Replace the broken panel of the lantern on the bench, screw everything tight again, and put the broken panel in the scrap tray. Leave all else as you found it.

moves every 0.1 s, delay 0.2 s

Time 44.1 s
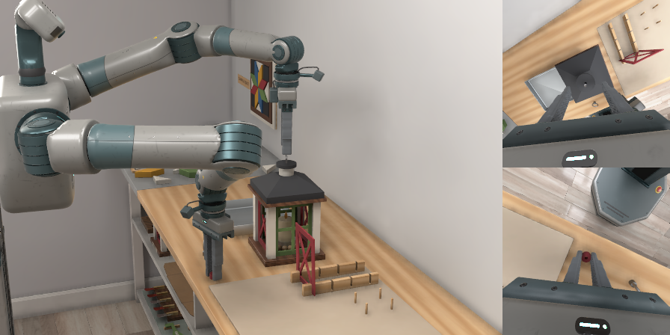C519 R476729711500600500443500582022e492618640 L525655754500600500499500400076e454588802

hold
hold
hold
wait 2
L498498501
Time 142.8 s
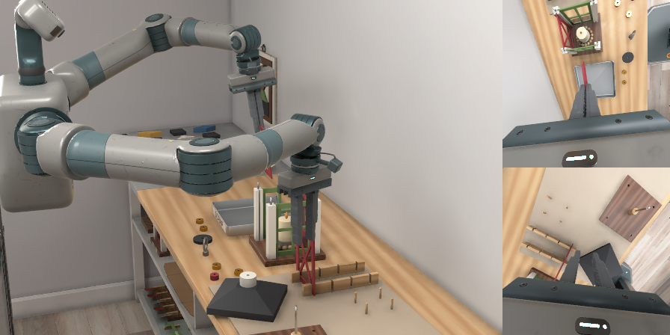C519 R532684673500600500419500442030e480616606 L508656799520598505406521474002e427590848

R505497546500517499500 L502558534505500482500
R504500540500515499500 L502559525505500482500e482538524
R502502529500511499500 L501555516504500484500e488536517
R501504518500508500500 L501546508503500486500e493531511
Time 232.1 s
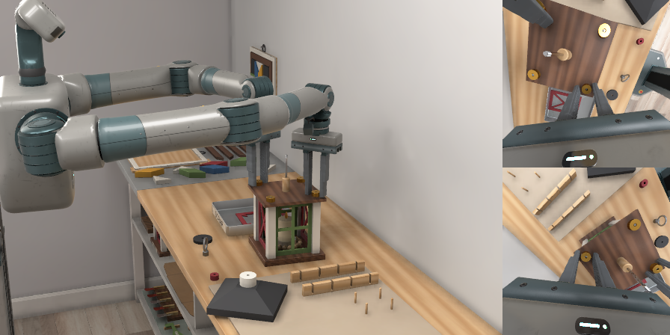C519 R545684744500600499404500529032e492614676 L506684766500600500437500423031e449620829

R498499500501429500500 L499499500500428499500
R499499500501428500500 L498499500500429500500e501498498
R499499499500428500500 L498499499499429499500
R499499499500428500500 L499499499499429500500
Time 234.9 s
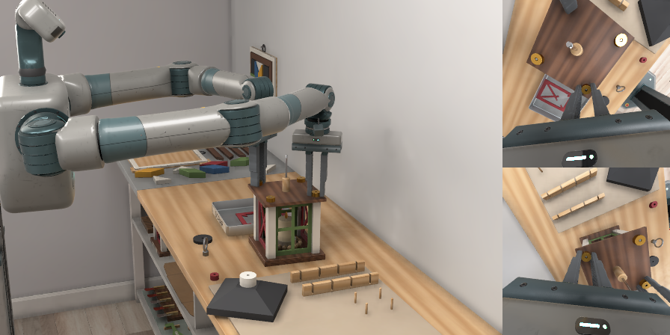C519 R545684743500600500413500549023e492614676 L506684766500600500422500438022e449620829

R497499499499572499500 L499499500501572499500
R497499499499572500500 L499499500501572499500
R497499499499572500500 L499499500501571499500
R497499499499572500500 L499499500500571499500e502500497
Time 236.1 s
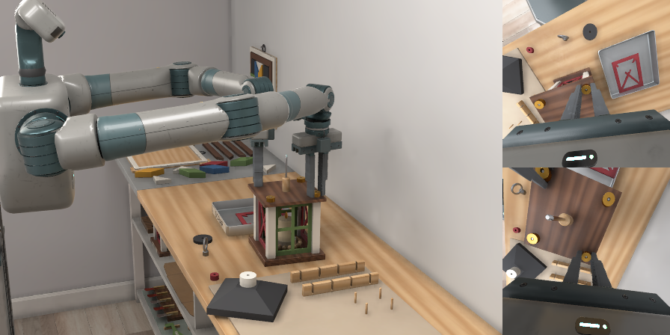C519 R545684743500600500597500524023e492610676 L506684766500600500514500599022e449621829

R498499500500549500500 L499499500500549500500
hold
hold
hold
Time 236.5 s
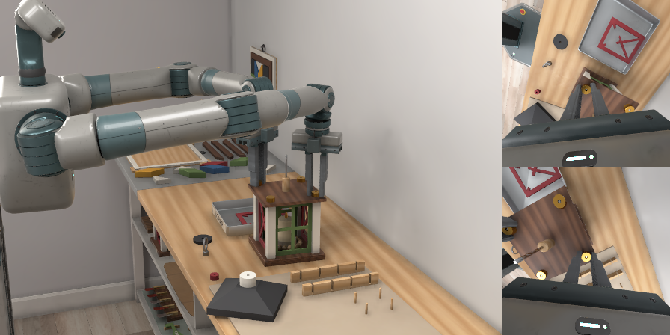C519 R545684743500600500593500463023e492610676 L506684766500600500569500572022e449621829

hold
R498499500500492500510 L499499500500492499510
R498499500500482500509 L499499500500482499509
R498499499500463500500 L499499500500463500500
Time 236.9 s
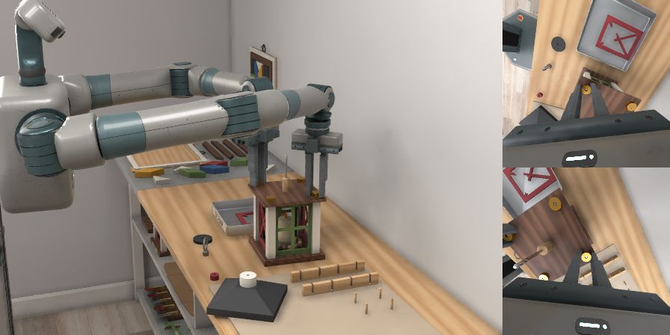C519 R545684743500600500593500463033e492610676 L506684766500600500569500572022e449621829

R499499499500446500500 L499499500500446500500e501498498
R499499499500435500500 L499499500500434500500
R499499500500430500500 L499499499500430499500
R498499499500429500500 L499498499500429500500
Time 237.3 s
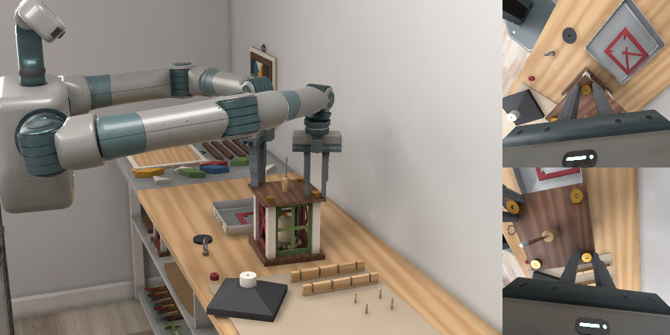C519 R545684743500600500599500515032e492611676 L506684766500600500523500597031e448621829

R498499499500428500500 L499498499500429500500
R499499499500428500500 L499499499500428500500e501499498
R499499499500428500500 L499499499500428500500
R499499499500429500500 L499499500500428500500
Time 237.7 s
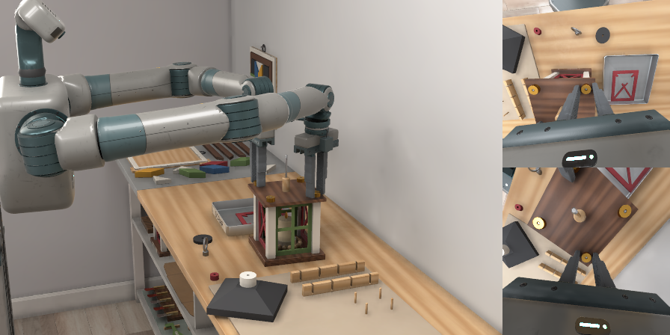C519 R545684743500600499547501588032e492612676 L506684766500600500436500577031e449621829

R498499500501429500500 L498499500500428500500
R499499499500429500500 L499499500500428500500e500500499
R499499500500428501500 L499499499500429500500
R498499499500428501500 L499499499500429500500
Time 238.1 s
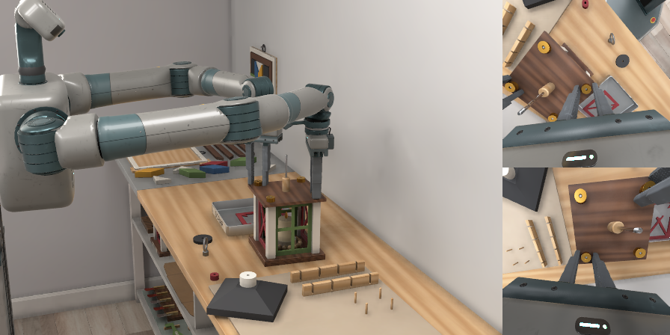C519 R545684743500600500477500597032e492613675 L506684766500600500401500515031e449621829

R498498500500428501500 L499498500500429499500
R498499499500428500500 L498499500500428499500e500499500
R499499499501429500500 L498500500500428500500
R499499499501429500500 L499499499499428500500
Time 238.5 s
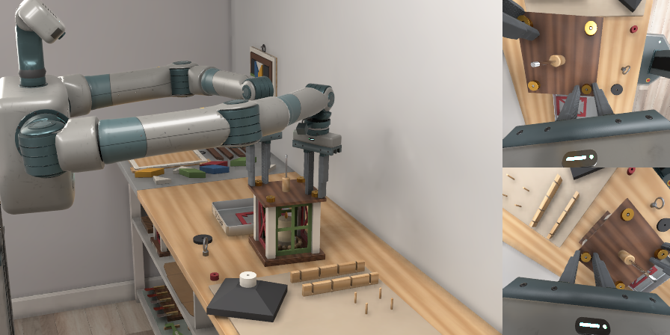C519 R545684743500600499413500549032e492615676 L506684766501600500422501438031e448620829

R499500499500429500500 L499500499499428500500e502501497
R499499500500428500500 L499499499500428500500
R498499500500428500500 L499499500500428500500
R498498500500428501500 L499499500500429500500e500499499
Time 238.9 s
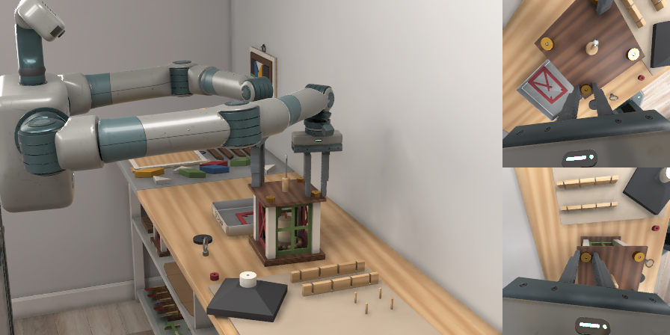C519 R545684743500600500405500469032e493616675 L506684766500600500494500400031e448620829

R498499499500428500500 L499499500500429500500
R498499499500428500500 L499499500500428500500
R498499499500428500500 L499499499499428500500
R499499499500429500500 L498499499499428499500e501500499
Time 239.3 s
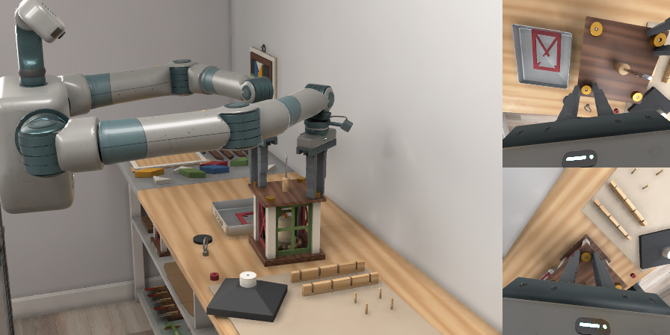C519 R545684743500600500459500409032e493617675 L506684766500600501569500428031e449619829

R499499500500429500500 L498499500500429499500
R499499500500429500500 L498499500500429500500
R498499500500433500500 L499499499500433500500e500499499
R498499499500459500500 L499499499500459500500
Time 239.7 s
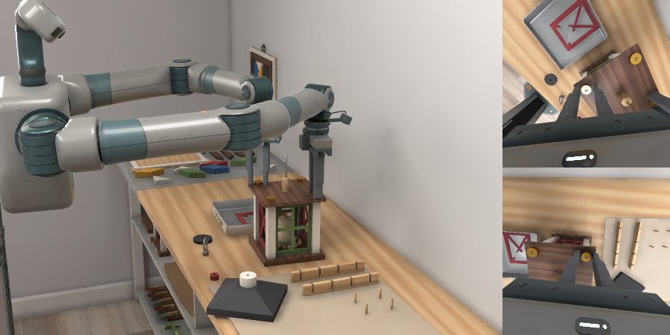C519 R545684743500600500539500408032e493617675 L506684766500600501600500502031e448619829

R498499499500492500469 L499499499500492499469
R499499499500528500500 L499498499500528500500
R498499500500552500500 L499499500500551500500
R498499500500565500500 L499499500500565500500e502502497
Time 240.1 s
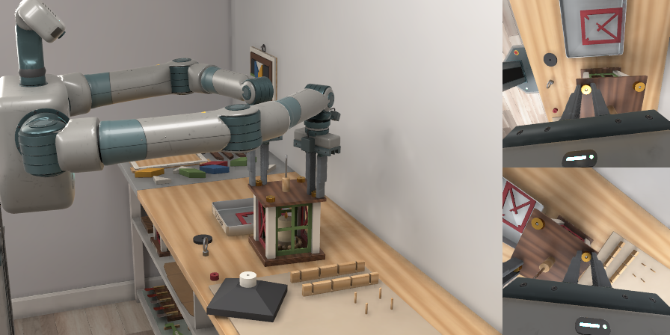C519 R545684743500600500560500420022e493617675 L506684766500600500596500526022e449619829

R498499500500570500500e499498506 L499499500500570500500
R498499500500571500500 L499499500500572500500
R498499499500572500500 L499499500500572500500
R498499499500572500500 L499499500500572500500
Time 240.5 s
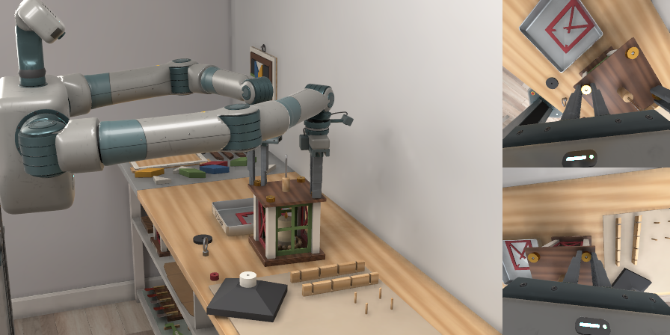C519 R545684743500600500478500403022e493616675 L506684766500600500582500443022e448619829

R498499499499572500500 L499499500500571500500
R498499499499571500500 L499499500501571500500e501502498
R498499499499571500500 L499499500501571500500
R498499499499572500500 L499499500501572500500
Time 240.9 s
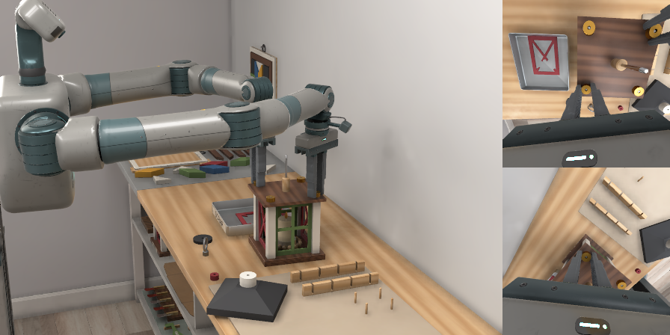C519 R545684743500600500419500442022e493616675 L506684766500600500524500403022e448620829

R498499499499572500500 L499499500501572500500
R498499499499572500500 L499499500501572500500e501501498
R498499499499572500500 L499499500501572500500
R498499499500572500500e499496506 L499499500501572500500
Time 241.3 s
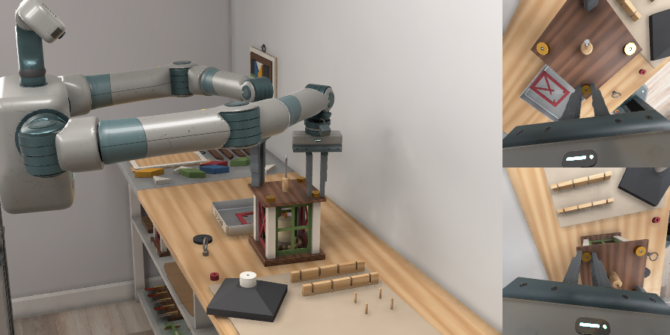C519 R545684744500600500405500531022e493615675 L506684766500600500436500423022e448621829

R498499499500572500500 L499499500501572500500
R498499499500572500500 L499499500501572499500
R497499499500572500500 L499499500501572499500e502500497
R497499499499571500500 L499499500501572499500
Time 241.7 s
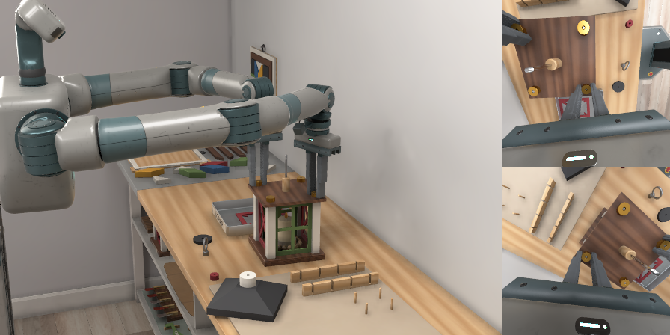C519 R545684743500600500449500586022e492614676 L506684766500600500401500485022e449621829

R497499499499571500500 L499499500501572499500
R497499499499571500500 L499499500501571499500
R497499500499572500500 L499499500500571499500e501502499
R497499500499572500500 L499499500500572500500
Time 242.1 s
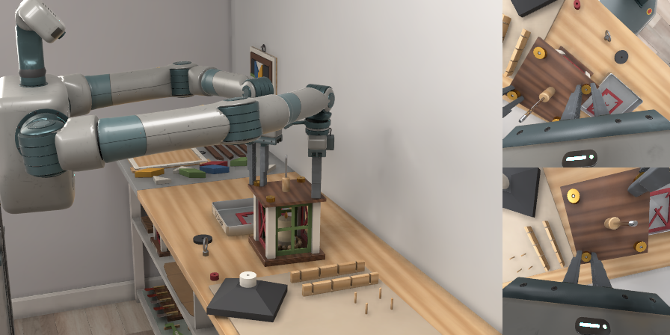C519 R545684743500600500529500596022e492613676 L506684766500600500422500563022e449621829

R497499500499572500500 L499499500500572500500
R498499500500572500500 L499499499500572500500
R498499500500572500500 L499499499500572500500e501500497
R498499500500572500500 L499499499500572500500
